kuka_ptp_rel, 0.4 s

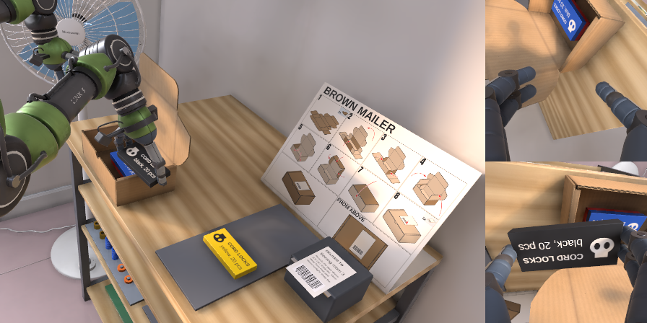R joints -22 -5 105 -36 -105 -62, 452 -144 898, 25 8 -96, 15 98 12, 115, tips 0 -66 146, 12 66 147, -12 66 147. L joints 7 9 89 12 -96 -81, 552 146 930, 19 -77 -61, -15 59 -79, 69, tips 0 44 145, 12 -43 147, -12 -43 147. Torso joints 738. Base. Camera -99 -666 1433, 74 38 -56, 54 -83 15

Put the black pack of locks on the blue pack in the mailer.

R: PTP_REL {A1 -6.19, A2 11.23, A3 -15.84, A4 2.69, A5 -4.18, A6 13.81}
R: GRIP(100.1)
L: PTP_REL {A1 -0.02, A2 -0.04, A3 0.08, A4 -0.01, A5 -0.02, A6 0.02}
L: GRIP(69.1)
